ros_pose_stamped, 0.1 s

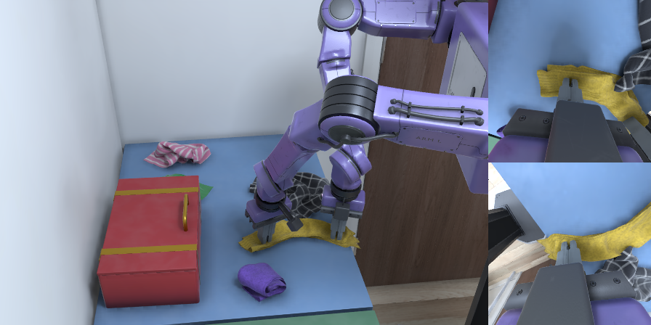R 335 -23 17, 6 0 -100, 99 -9 6, 4. L 508 6 18, 10 -15 -98, -84 -54 0, 4. Base. Camera 435 950 890, 10 -82 -57, -99 -11 -2
right_pose: {position: {x: 0.3350, y: -0.0228, z: 0.0171}, orientation: {x: 0.737, y: 0.675, z: 0.020, w: 0.021}}
right_gripper: {position: 0.0041}
left_pose: {position: {x: 0.5076, y: 0.0064, z: 0.0180}, orientation: {x: 0.874, y: -0.477, z: 0.079, w: 0.042}}
left_gripper: {position: 0.0041}
base: {forward: 0.0000, left: 0.0000, turn_left: 0.000}

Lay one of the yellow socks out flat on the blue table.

right_pose: {position: {x: 0.3251, y: -0.0229, z: 0.0151}, orientation: {x: 0.737, y: 0.675, z: 0.019, w: 0.021}}
right_gripper: {position: 0.0072}
left_pose: {position: {x: 0.5070, y: 0.0063, z: 0.0157}, orientation: {x: 0.874, y: -0.477, z: 0.078, w: 0.043}}
left_gripper: {position: 0.0070}
